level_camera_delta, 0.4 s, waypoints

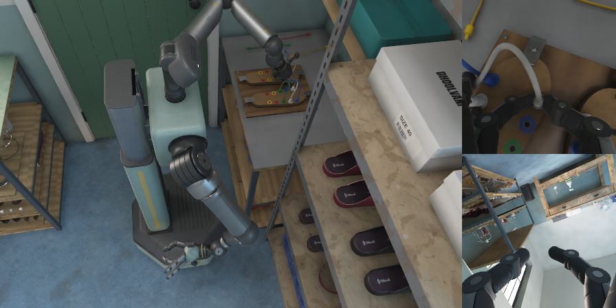R -218 1607 501, -99 7 -8, 6 -30 -95, 22, tips 0 -21 145, 23 103 129, 0 19 147, -23 103 129. L 333 1259 1248, 45 82 35, 50 10 -86, 5, tips 0 12 142, 23 -81 144, 0 -11 144, -23 -79 144. Base. Camera 2089, 4 84 54, 100 -4 0

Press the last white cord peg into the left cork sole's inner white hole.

R501499501500500500500t500500500i500500500m500500500r500500500 L496501502496499499504t500508503i500483489m500493502r500479487 B500500500
